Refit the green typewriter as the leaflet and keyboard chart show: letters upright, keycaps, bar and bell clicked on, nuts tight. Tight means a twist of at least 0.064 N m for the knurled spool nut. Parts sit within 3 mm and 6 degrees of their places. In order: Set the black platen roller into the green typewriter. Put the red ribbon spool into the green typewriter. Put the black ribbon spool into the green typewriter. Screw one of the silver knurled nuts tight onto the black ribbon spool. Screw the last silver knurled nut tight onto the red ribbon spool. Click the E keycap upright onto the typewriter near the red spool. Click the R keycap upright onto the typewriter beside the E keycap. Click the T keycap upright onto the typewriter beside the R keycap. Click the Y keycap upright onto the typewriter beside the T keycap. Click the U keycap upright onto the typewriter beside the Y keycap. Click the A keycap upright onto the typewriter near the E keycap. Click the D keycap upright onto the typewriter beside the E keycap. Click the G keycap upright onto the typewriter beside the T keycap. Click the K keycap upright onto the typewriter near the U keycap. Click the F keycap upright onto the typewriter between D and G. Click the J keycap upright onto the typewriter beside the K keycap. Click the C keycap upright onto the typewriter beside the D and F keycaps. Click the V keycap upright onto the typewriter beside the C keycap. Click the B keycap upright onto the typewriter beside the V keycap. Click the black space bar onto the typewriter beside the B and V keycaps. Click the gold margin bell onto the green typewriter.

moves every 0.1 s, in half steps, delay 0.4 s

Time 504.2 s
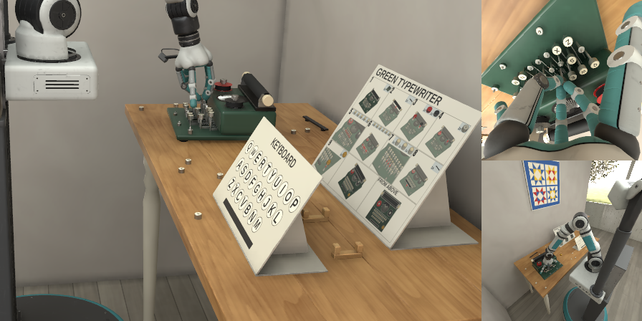C519 R480624743526597505595474518005t500490647i610464631m507508647r493508647l389464631e421482695

R498496496m498500500
R500488489r503501500
R502482480m498500500
R501482478m499500499r501500499
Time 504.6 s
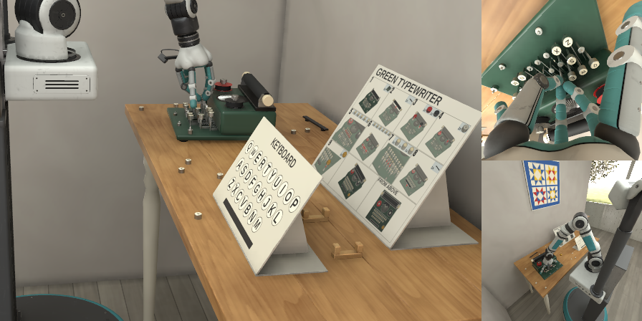C519 R480624743526596505595473518004t500490647i610464631m507508646r493508647l389464631e422482696

Rm499500499
hold
Rr501500500
Rt500499500m499500500
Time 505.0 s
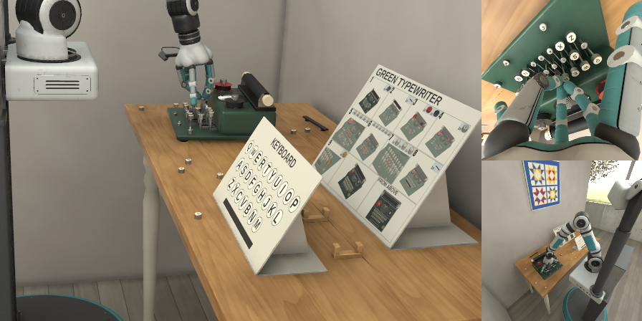C519 R481622740525597505595474518005t500490647i611464631m507508647r494508647l389464631e420481694

R499488487502502499500t500496500m501503500r499503500
R498472468503506501500t500492500m503506500r497506500
R497466436506522504500t500490500m505508500r495508500
R495476402510544509500t500489500m506509500r493509500
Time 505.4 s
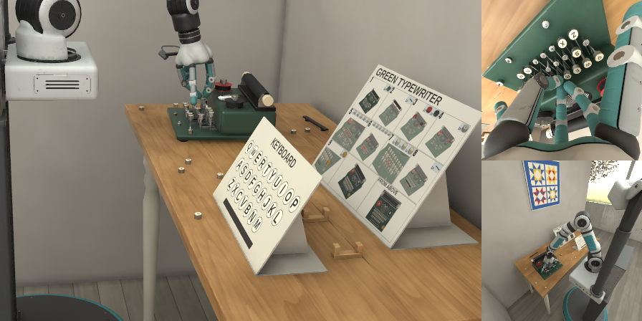C519 R481621740525597505595474518005t500490647i611464631m507509647r493509647l389464631e420481693

R495492380512562512500t500489500m507510500r493510500
R496502372512574512500t500490500i503499497m507509500r493509500l498499498
R496508372512580512500
R496512372512580512500
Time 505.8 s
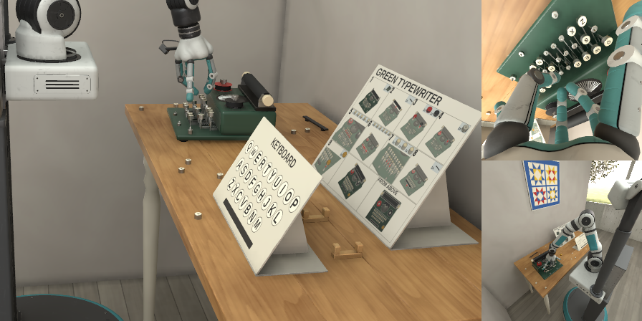C519 R480616730524597505597476506020t500481646i611464631m510514647r490514647l389464631e416478687

R495514370510580513500
R495514370507582512500
R493516370505582513500
R493518370504582514500
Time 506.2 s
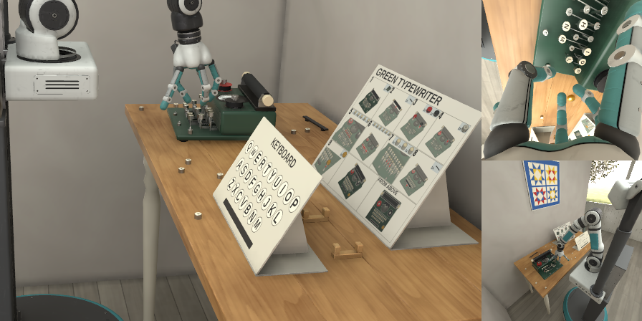C519 R479617703517599504587487452043t500470646i611464631m518524647r483524647l387463629e412475676

R496524372501582513500
R496530373500582511500
R496542387498572510500
R496550404497554508500
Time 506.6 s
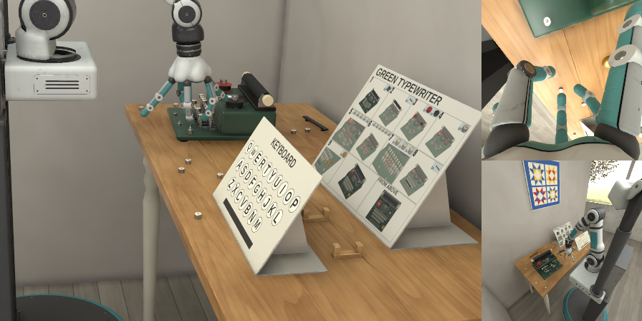C519 R478621676509600503544499410045t500470647i612464631m518525647r482524647l387463629e413475669

R497554432498534505500
R499550461497518503500
R500536485
R500516496
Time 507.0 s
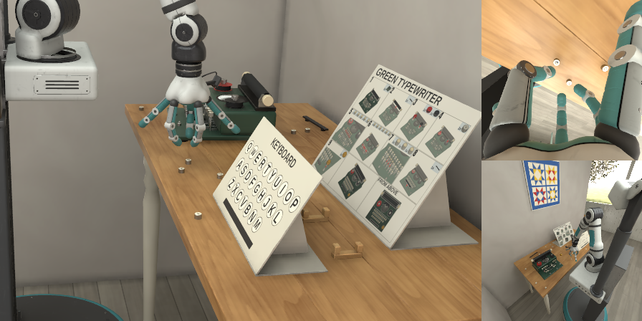C519 R477628650502600501489501401045t500470647i612464630m518525647r482524647l387463629e423478661

R497502499499500498500
hold
hold
hold
